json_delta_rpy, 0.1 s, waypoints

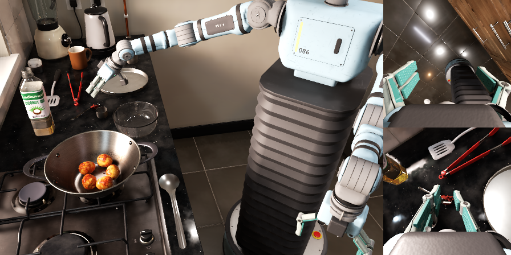R 310 -785 79, 31 -55 -78, -95 -27 -18, 30. L 552 211 117, 0 0 -100, 0 -100 0, 120. Camera 1098 182 793, -67 -42 -61, -54 84 1

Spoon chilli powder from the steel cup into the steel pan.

{"right": {"position": {"x": -3.1, "y": -7.4, "z": -23.8}, "rotation": {"roll": -9.1, "pitch": 7.3, "yaw": 5.9}}, "left": {"position": {"x": -0.4, "y": -0.5, "z": -0.5}}}
